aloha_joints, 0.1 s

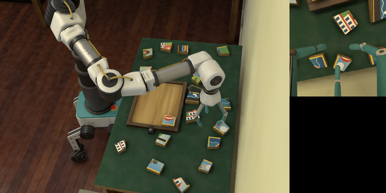R joints 62 57 -61 81 74 -91 -14, 609 -483 66, 0 0 -100, 82 57 0, 70, tips 0 -41 199, 36 21 199, -36 20 200. Torso joints 378. Base. Camera 479 -1351 1354, -9 61 -78, 99 1 -10
[1.082, 0.988, -1.071, 1.412, 1.283, -1.587, -0.249, 0.40, 0.000, -0.041, 0.199, 0.036, 0.021, 0.199, -0.036, 0.020, 0.200, 0.378, 0.000, 0.000, 0.000]

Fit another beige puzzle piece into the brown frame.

[1.136, 0.843, -1.066, 1.154, 1.222, -1.583, -0.020, 0.40, 0.000, -0.041, 0.199, 0.036, 0.021, 0.199, -0.036, 0.021, 0.200, 0.378, 0.000, 0.000, 0.000]
